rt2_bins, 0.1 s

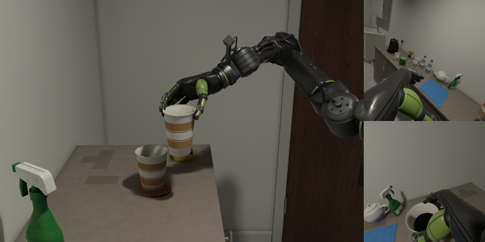R 409 -466 253, 75 26 -60, 36 -93 4, 71, tips 15 5 125, 21 92 126, 4 91 125, -12 87 122, -28 88 110. L 323 57 378, 26 -81 -52, -96 -25 -10, 96, tips 15 12 123, 21 -106 124, 4 -106 125, -13 -107 122, -28 -104 102. Camera 1075 215 556, -66 -67 -32, -71 70 -1

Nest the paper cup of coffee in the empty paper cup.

0 127 111 128 128 127 120 107 128 128 128 128 128 128 128 128 128 128 128 128 128 128 128 128 128 128 128 128 128 0 128 128 128 128 128 128 128 128 128 128 128 128 128 128 128
